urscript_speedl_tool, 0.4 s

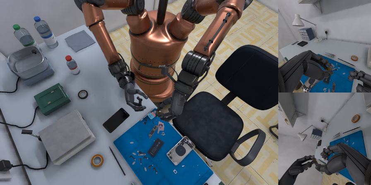R 38 571 257, 81 -35 -47, -27 50 -83, 27, tips 13 20 104, 20 59 105, 5 59 105, -9 34 56. L 94 556 205, -58 81 -7, -13 0 99, 8, tips 13 -24 105, 21 -45 106, 5 -46 105, -9 -36 49. Camera 793, 3 88 47, 100 -3 0

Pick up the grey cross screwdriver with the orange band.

speedl(in_tool([-0.006, 0.037, 0.098, 0.14, 0.33, 0.25]), a=5) # right
rq_move(169) # right
set_thumb([0.000, 0.000, 0.000]) # right
set_index([0.000, 0.000, 0.000]) # right
set_middle([0.000, 0.000, 0.000]) # right
set_ring([0.000, 0.000, 0.000]) # right
speedl(in_tool([0.076, -0.026, -0.057, 0.17, 0.29, -0.52]), a=5) # left
rq_move(255) # left
set_thumb([0.000, 0.000, 0.000]) # left
set_index([0.000, 0.000, 0.000]) # left
set_middle([0.000, 0.000, 0.000]) # left
set_ring([0.000, 0.000, 0.000]) # left
